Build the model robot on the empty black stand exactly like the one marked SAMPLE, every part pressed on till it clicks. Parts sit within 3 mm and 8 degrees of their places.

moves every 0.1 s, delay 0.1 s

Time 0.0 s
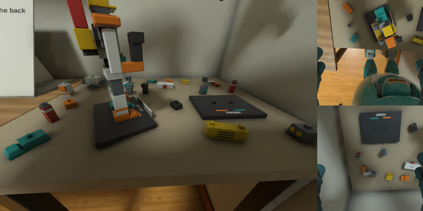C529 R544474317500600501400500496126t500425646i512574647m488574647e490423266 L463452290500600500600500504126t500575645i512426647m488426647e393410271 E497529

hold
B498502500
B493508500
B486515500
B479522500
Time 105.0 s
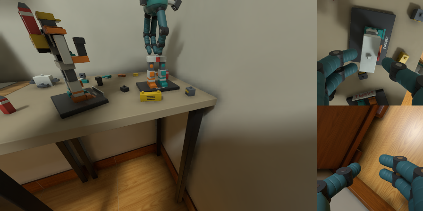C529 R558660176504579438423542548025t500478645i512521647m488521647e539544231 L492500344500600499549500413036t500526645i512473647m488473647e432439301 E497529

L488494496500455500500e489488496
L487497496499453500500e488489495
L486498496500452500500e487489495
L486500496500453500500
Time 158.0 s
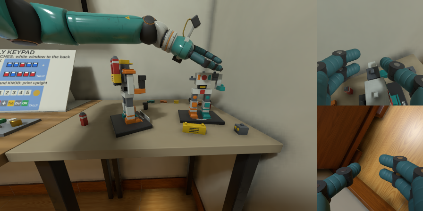C517 R539665157484579440443542570025t500478645i512521647m488521647e538549215 L539495337590543490475530408028t500523646i512478647m488478646e416473318 E516517

L500510500
hold
L500500500
Lt500495500i500505500m500504500
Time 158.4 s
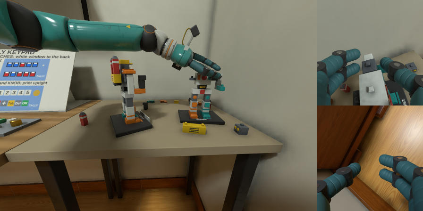C517 R539665157484579440443542571025t500478645i512521647m488521647e538549215 L539499337590543490475530408028t500523646i512478647m488478646e416475318 E516517

Lt500494500m500510500
Lt500494500i500506500m500510500
Lt500494500i500506500m500505500
Lt500499500i500506500m500501500
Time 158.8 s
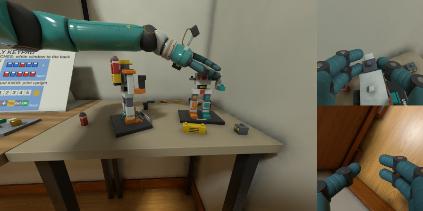C517 R539665157484579440443542571025t500478645i512521647m488521647e538549215 L539499337590543490475530408016t500517646i512484647m488485647e416475318 E516517

Lt500489496i500507497m500508497
Lt500481491i500512494m500517493
Lt500478489i500513493m500519492
Lt500482491i500509496
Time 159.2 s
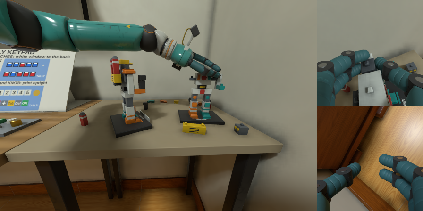C517 R539665157484579440443542571025t500478645i512521647m488521647e538549215 L539499337590543490475530408006t500513644i512495642m488484647e416475318 E516517

Lt500483492i500504499m500522491
Lt500484493i500499501
Lt500485493i500498502
Lt500486494m500520492
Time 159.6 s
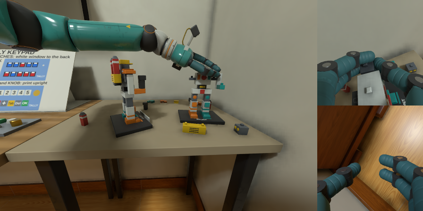C517 R539665157484579440443542571025t500478645i512521647m488521647e538549215 L539499337590543490475530408004t500512644i512498642m488483647e416475318 E516517

Lt500487494i500498501m500518493
L500498500t500488495i500498501m500517494
L500495500t500489495
Li500498501m500518493e501494501
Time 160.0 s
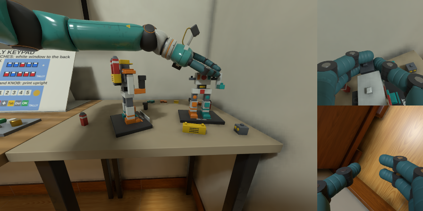C517 R539665157484579440443542571025t500478645i512521647m488521647e538549215 L539498337590543490475530408005t500512644i512496643m488483647e416474318 E516517

Lt500490496m500519492
L500500500
hold
L500500500501499500500
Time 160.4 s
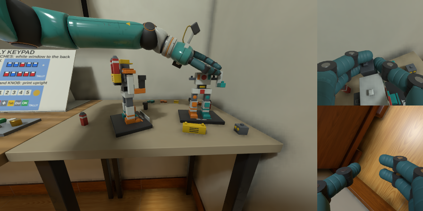C517 R539665157484579440443542571025t500478645i512521647m488521647e538549215 L539497337590543490475530408006t500513645i512495643m488483647e416473319 E516517

L500498499505496500500t500490496i500499500m500517493
L500497498509493499500t500491496
L500497497507495499500
Lm500518493
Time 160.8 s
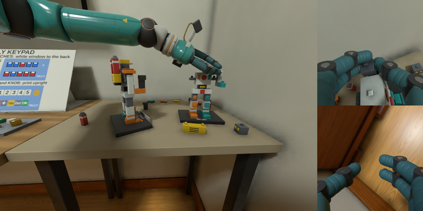C517 R539665157484579440443542571025t500478645i512521647m488521647e538549216 L539496336591542500482539410006t500513645i512495643m488483647e414466318 E516517

hold
Lt500490496i500501499
hold
L500501500
